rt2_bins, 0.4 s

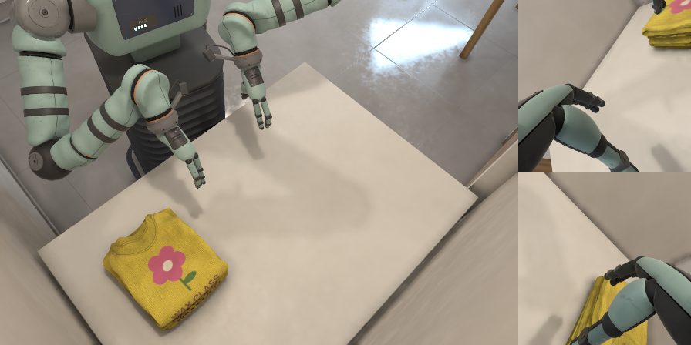R 440 -99 194, 2 0 -100, 99 11 2, 81, tips 12 -10 103, 17 88 105, 3 89 106. L 379 103 197, 2 0 -100, -100 4 -2, 81, tips 12 10 103, 18 -88 104, 3 -90 105. Base. Camera 900 -225 996, -40 28 -87, 51 86 4

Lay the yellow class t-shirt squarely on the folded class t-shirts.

1 128 128 128 128 128 128 1 128 128 128 128 128 128 128 128 128 128 128 128 128 128 128 0 128 128 128 128 128 128 128 128 128 128 128 128
